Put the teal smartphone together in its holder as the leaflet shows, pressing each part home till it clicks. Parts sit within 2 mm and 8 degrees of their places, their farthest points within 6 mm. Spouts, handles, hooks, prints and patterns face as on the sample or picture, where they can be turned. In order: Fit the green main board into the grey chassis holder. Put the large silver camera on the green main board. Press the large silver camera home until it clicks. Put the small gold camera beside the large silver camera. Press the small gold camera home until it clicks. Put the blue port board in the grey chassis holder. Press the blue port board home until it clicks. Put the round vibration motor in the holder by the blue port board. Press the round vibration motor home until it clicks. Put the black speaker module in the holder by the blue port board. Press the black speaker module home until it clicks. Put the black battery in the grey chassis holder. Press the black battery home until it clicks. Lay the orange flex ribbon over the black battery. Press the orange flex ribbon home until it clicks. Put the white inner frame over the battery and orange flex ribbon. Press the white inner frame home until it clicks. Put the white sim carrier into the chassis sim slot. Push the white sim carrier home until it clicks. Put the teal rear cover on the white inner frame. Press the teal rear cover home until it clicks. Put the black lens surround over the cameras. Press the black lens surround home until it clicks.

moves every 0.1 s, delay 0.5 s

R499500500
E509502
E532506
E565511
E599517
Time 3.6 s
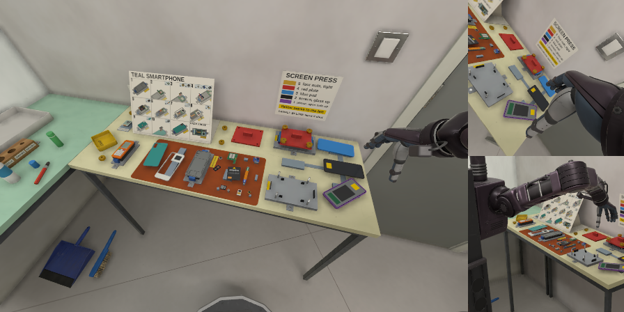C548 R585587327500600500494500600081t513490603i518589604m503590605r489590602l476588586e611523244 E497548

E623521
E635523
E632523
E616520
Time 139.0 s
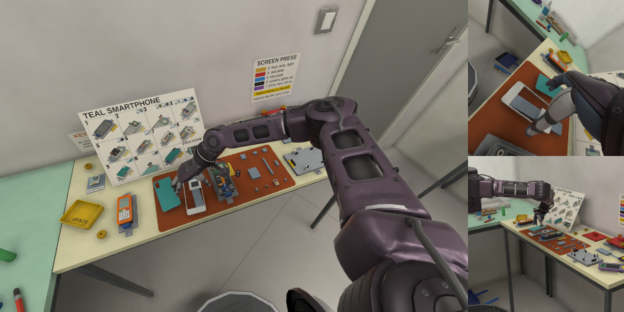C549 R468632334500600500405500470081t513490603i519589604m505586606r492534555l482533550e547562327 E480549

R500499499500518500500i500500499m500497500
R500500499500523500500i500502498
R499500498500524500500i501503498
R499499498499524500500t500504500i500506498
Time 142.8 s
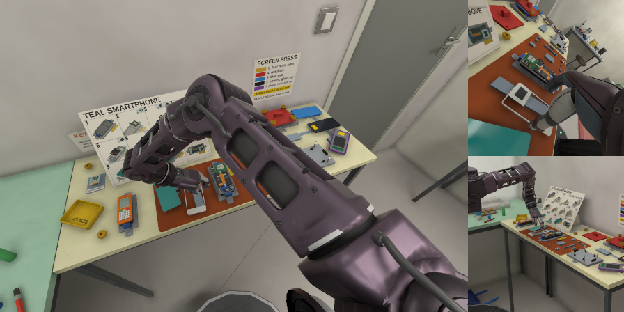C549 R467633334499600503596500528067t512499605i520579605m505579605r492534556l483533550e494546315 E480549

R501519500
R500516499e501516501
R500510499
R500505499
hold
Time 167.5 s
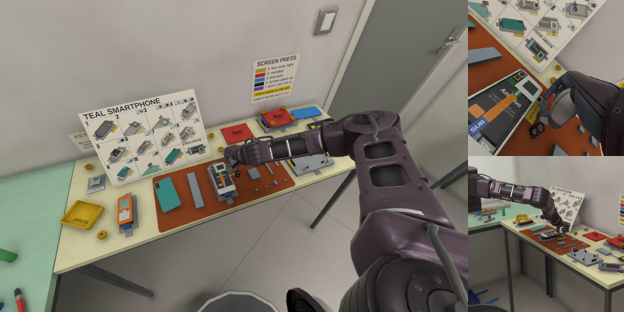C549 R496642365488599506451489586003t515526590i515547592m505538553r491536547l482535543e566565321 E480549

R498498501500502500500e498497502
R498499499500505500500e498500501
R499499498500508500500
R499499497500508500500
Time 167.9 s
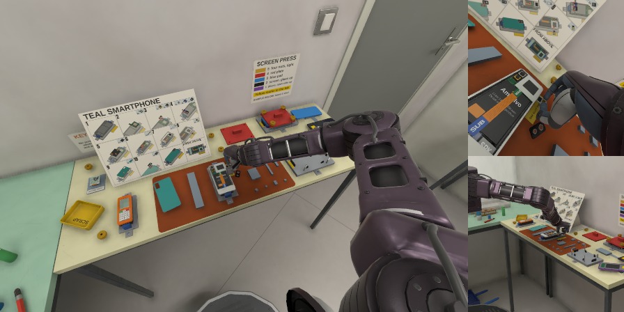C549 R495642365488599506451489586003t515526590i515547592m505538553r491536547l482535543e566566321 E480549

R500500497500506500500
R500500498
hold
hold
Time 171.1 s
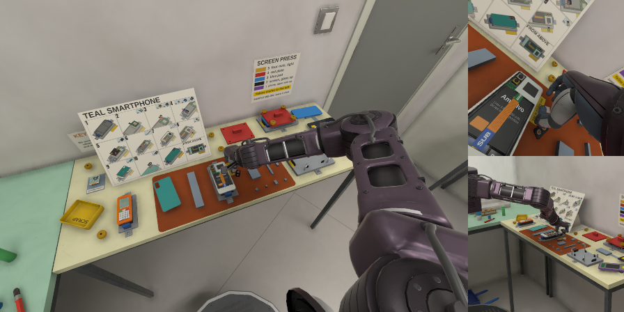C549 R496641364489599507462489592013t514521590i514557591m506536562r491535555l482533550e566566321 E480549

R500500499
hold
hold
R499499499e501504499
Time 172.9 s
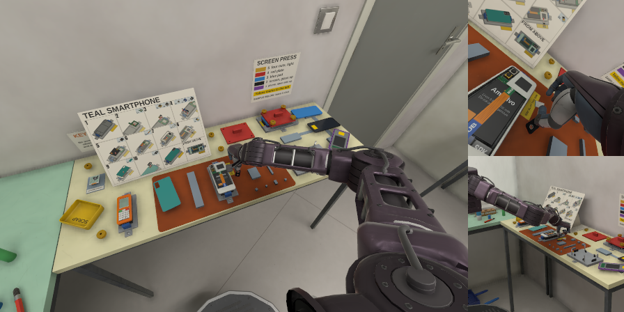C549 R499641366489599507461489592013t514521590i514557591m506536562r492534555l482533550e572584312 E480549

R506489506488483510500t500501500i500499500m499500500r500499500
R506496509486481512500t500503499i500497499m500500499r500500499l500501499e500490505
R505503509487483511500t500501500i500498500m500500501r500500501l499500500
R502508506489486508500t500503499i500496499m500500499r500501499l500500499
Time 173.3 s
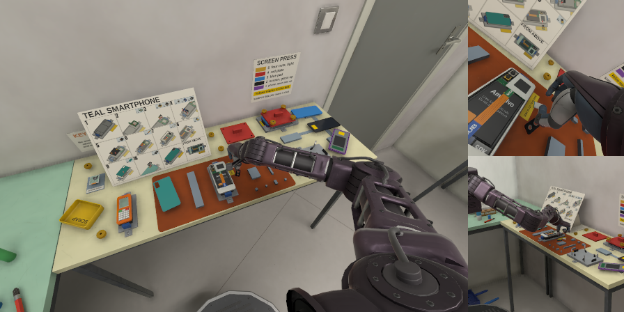C549 R499638366488599506461489591011t514522590i515556591m506536562r492534555l482533549e572588309 E480549

R500510502494492505500t500499501i500501501m500500501r500500501l500500501
R499510499
R500506498
hold
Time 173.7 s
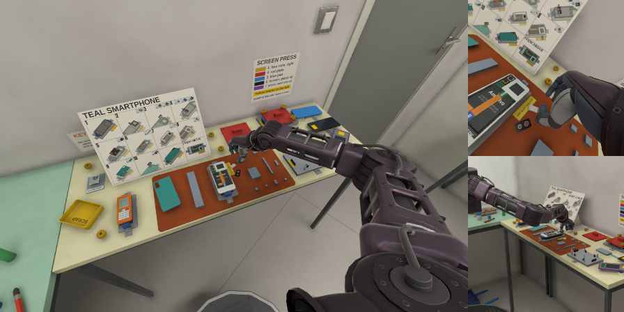C549 R501634368476596487443497582009t515524590i515555591m505536561r492533555l483533550e574582311 E480549

hold
hold
hold
hold
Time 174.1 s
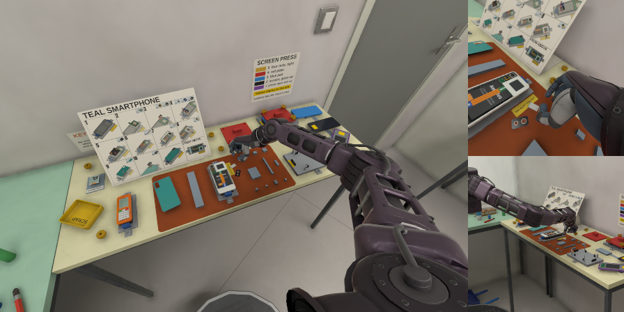C549 R501637369471592474433500574008t515525590i515554591m505536562r492534555l482533550e570585312 E480549

hold
R496504497502499498500
R493509494504499495500
R491514493505499495500
R493516494504499496500
R496514496502500497500
R498510498
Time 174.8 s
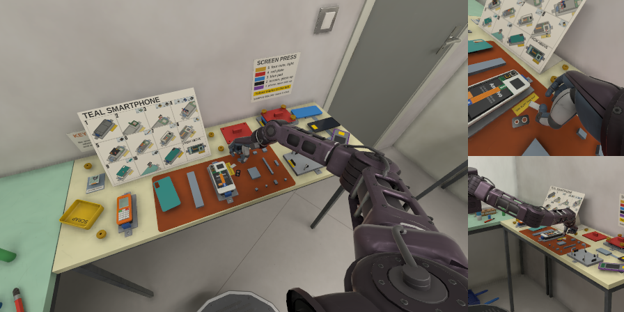C549 R501638369471592474433500574009t515524590i515554591m505536562r492534555l482533550e570585312 E480549

R499506499
hold
hold
Rt500505501i500496501
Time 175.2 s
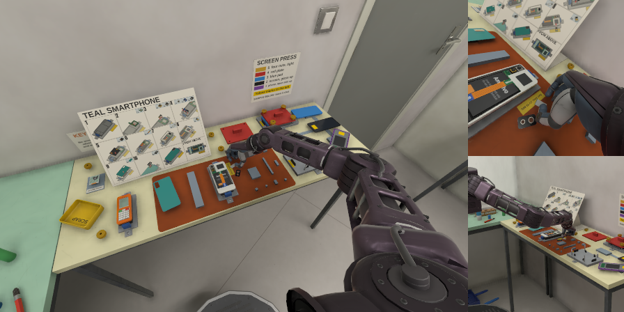C549 R499644367477595479432500573009t515524590i515554592m505536562r492534555l482533550e569587312 E480549

hold
Ri500495500
Ri501495500
Ri501495500
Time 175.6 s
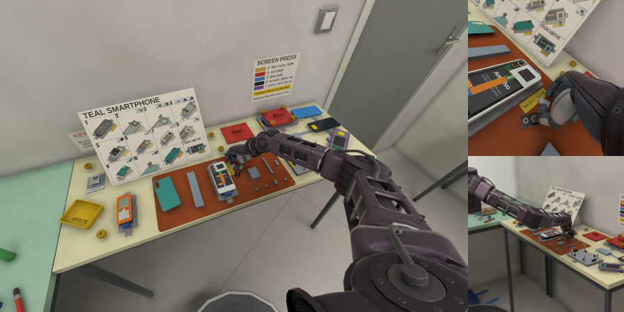C548 R498646367478596480432500574009t515524590i515554591m505536562r492534555l482533550e568588313 E480549

Rt499497500i500499500
Rt499499499i500498499m500500499r500500499l500500499
R500502498m500500498r500500498l500500498
Rt500502499i500497499m500500497
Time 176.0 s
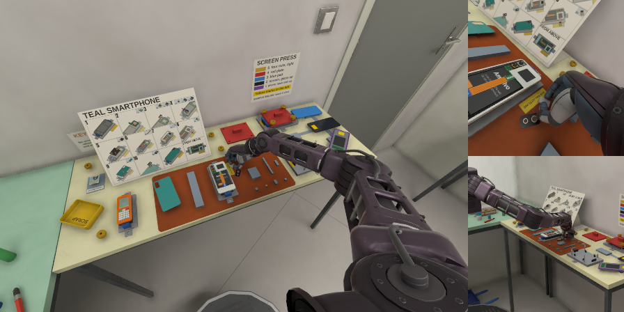C548 R498646367478596480432500574002t515528590i515550592m505536562r492534555l482533550e568588313 E480549

Rr500500497l501500498
hold
Rt500502500m500500498l500501498
hold
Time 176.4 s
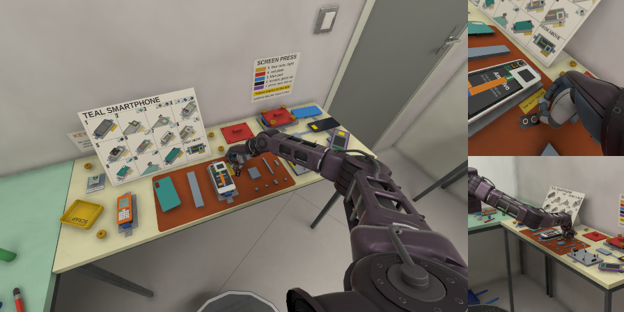C549 R498646367478596480432500574003t515527590i515548591m505536562r492534555l482533550e568588312 E480549

R500501498
R500497498
R500492498
R500484498501499499500
R500478497503498498500t501503499r500501499
R500480493508493492500
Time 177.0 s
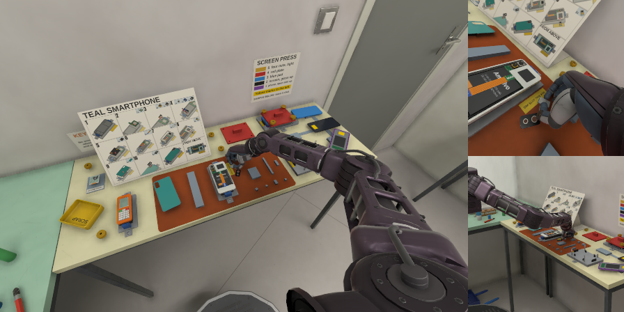C549 R498646367478596480432500574002t515527590i515548592m505536558r492534552l482534546e568588312 E480549

R501487487514487486500
R501494483519484484500e510488499
R502498482521483484500
R502499481522483485500
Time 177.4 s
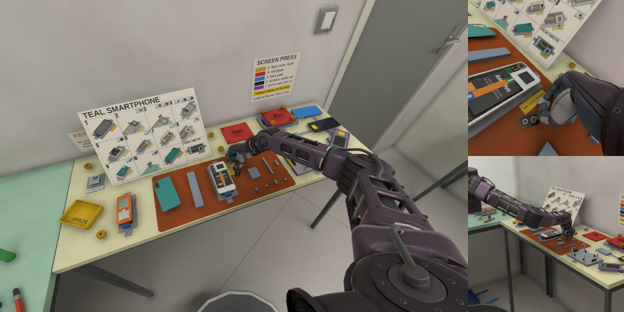C549 R498643367479596480432500573002t515527591i515548592m505536557r492534552l482534546e569586312 E480549

R503500481523482486500
R503501481524482488500
R504501481525482489500
R504501482526483491500
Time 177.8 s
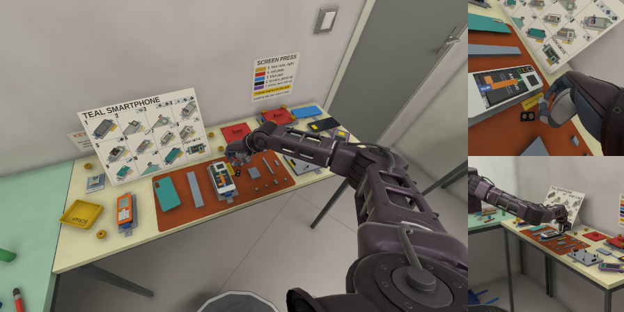C549 R500638362500600500419500559002t515527591i515548592m505536557r492535551l482534546e574581312 E480549

R504502482527483493500
R505502482527483494500
R506502482527483496500
R506502483527483498500
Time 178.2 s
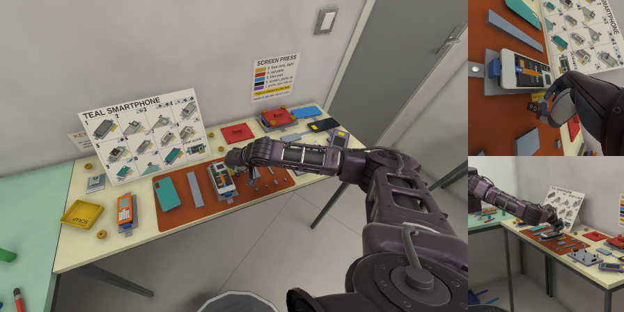C549 R502638356513594531408500539002t515527591i515548592m505536557r492535551l482534546e577582310 E480549

R506503484528482500500
R505503485526484501500
R505502486523485502500
R505502488521487503500
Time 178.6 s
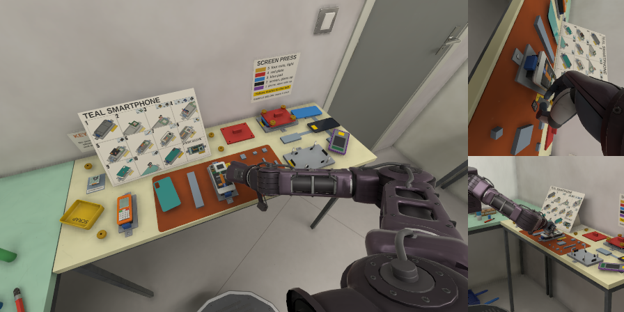C549 R504638350510573567401500515002t515527591i515548592m505536557r492535551l482534546e584585302 E480549

R506503490520488503500e506508482
R505504490519488504500e502501496
R502505491516489504500e499500503
R501509493513491504500
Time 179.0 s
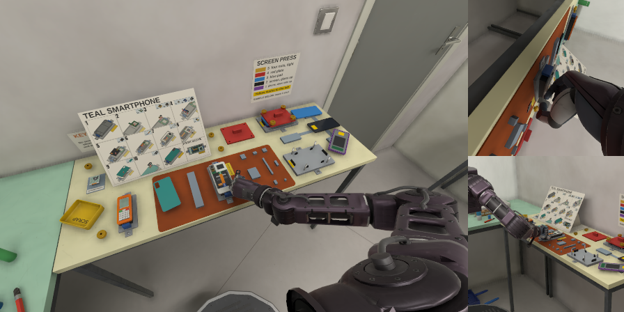C549 R506638344491543590400499490002t515527591i515548592m505536557r492535551l482534546e591590291 E480549

R500511496508495502500
R499510498
R499506499501499500500
hold
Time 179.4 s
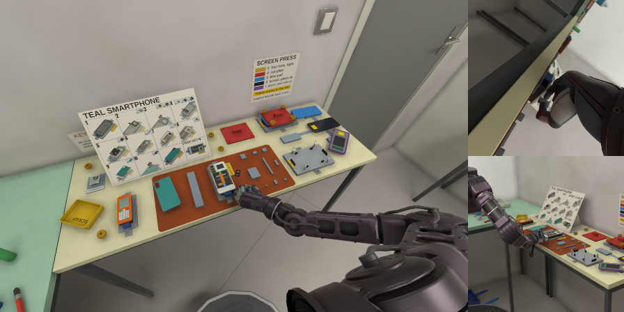C548 R508638340473515595404500473002t515527591i515548592m505536557r492535551l482534546e593593284 E480549

hold
hold
hold
R499500499t500502499i500498499
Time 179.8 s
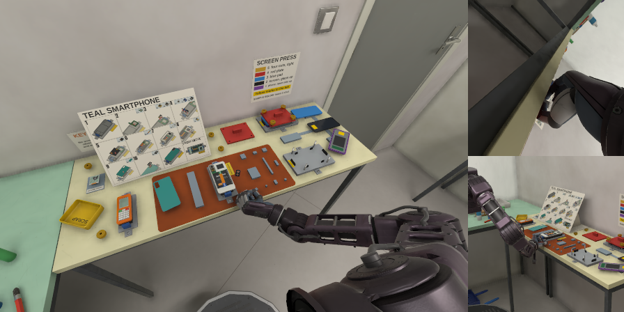C549 R508642338464502593407500464002t515527591i515548592m505536557r492535551l482534546e591595285 E480549

Rt500501500i500499500
R500500498t500498500i500502500
R500500498t500496500i500504500
R500500497t500493500i499509500m500500501r500500501
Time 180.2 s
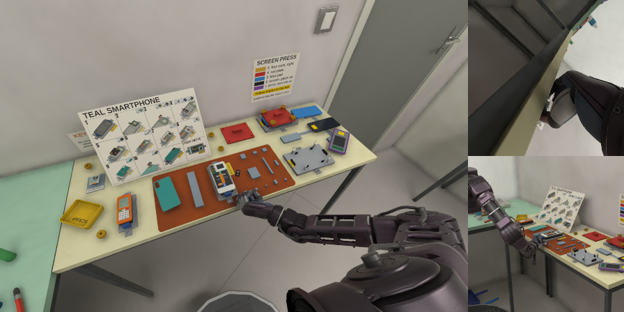C548 R508642338464502593407500464002t515527591i515548592m505536557r492535551l482534546e591595285 E480549

R500500496t499495500i499509500m500500503r500500502l500499502
R501500494m500500504r500499503
R502499493l501499502
R503497491m500500502r500500502l501499502
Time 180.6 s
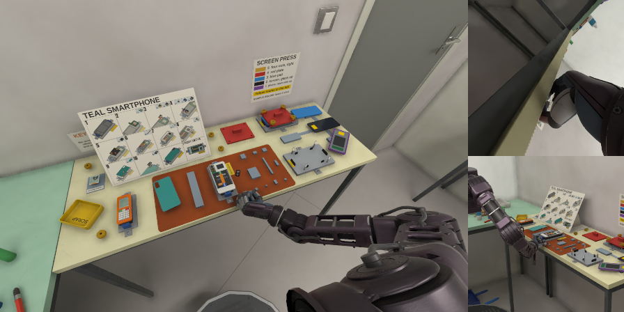C549 R508643337464502593407500464003t515527591i515548592m505536557r492535551l482534546e591595285 E480549

R503495491r500500502l500500501
R502492493l500500501
R500490497l500500501
R499493498
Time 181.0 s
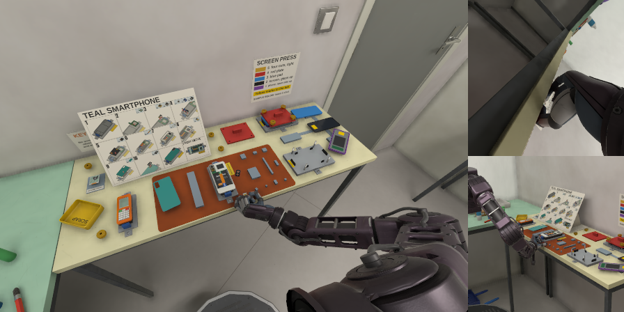C549 R509643336464502593407500464013t515521591i514557592m505536560r492534553l482533547e592595284 E480549

R499497499
hold
hold
hold
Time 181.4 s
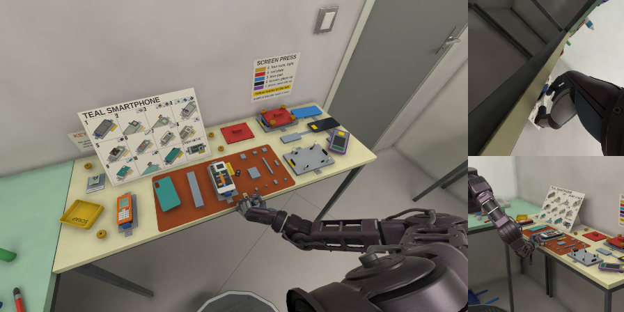C548 R510641332464502593407500464014t514521591i514558592m505536562r492534555l482533549e594593283 E480549

hold
hold
R499500501
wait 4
Re501506490
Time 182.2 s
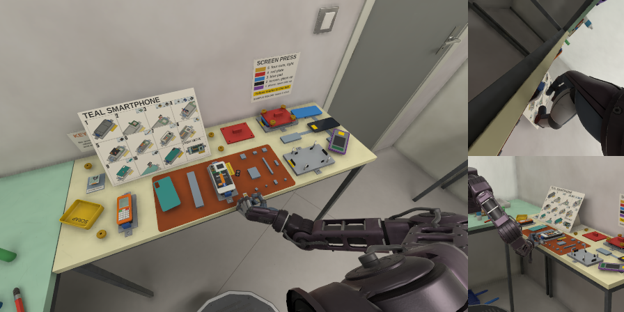C548 R510639332464502593407500464014t514521591i514558592m505536562r492534555l482533550e595592283 E480549

Re502509483
R500500499e501511481
Re500510483
Re499510483
Rt500503500i500497500e499509484
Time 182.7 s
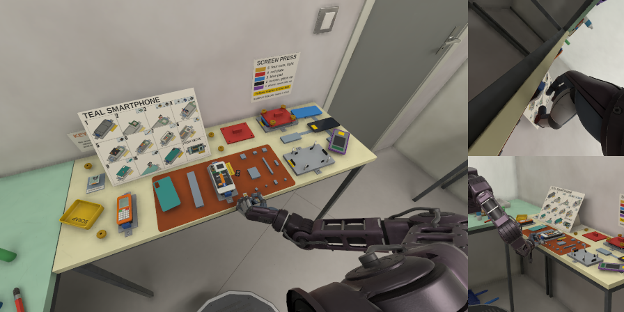C549 R510639332464502593407500464014t514521591i514558592m505536562r492534555l482533550e595592283 E480549

R499495500499501500500t500503499i500497499r500500499l500500499
R500490500497501499500t500502500i500498500r499500500l500501500
R499487501491500497500t500502499i500498499r500500499
R499487503484500494500t500500501i500499500r500500501l500500501
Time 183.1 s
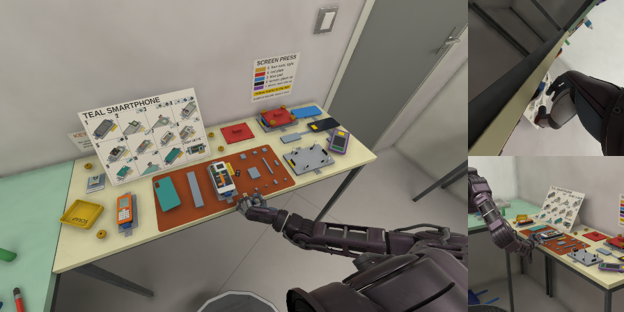C548 R510639332464502593407500464014t514521591i514558592m505536562r492534555l482533550e595596276 E480549

R498489504477500491500t500501499i500498499r500500499l501500500
R497493503472499490500t500499500i500500501r500500501e494515481
R497495502471499489500e488520489
R499496504470500488500e488512510
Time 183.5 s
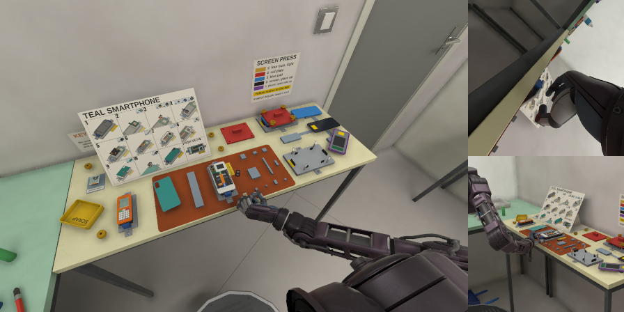C548 R510637332465506593407500464010t514523590i514556591m505536562r492534555l482533550e596598271 E480549

R499497506470501488500e490502528
R498498506470500488500e490495538
R498498506470500488500e488490543
R498498506471500489500e484492542
